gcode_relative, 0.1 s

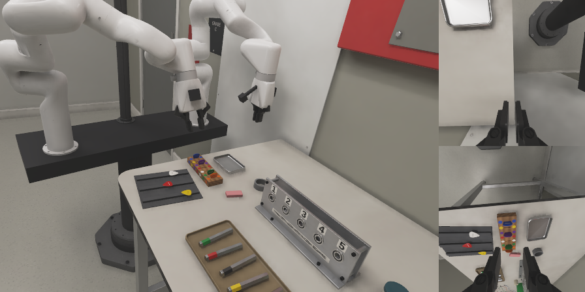R 459 34 147, 36 6 -93, 15 98 12, 34. L 479 330 140, 0 0 -100, -99 13 0, 10. Camera 1190 -485 537, -66 59 -46, 61 78 11

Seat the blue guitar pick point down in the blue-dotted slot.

M2
